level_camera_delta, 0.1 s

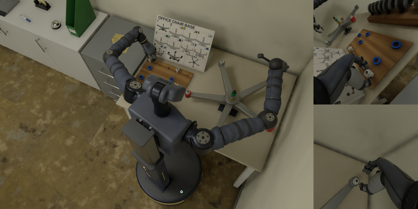R 565 1347 887, 0 100 0, 71 0 70, 35, tips 15 22 124, 24 72 126, 7 72 126, -10 40 66, -21 39 60. L -209 1493 1166, 0 100 0, -71 0 71, 34, tips 15 -22 124, 24 -72 126, 6 -71 125, -10 -40 66, -21 -40 59. Base. Camera 2300, -9 88 46, 99 11 0

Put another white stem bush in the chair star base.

R500500500500500500499t500499500m500500500r500500500l500500500 L500502500t499500500m500500500r500500500l500500499 B500500500
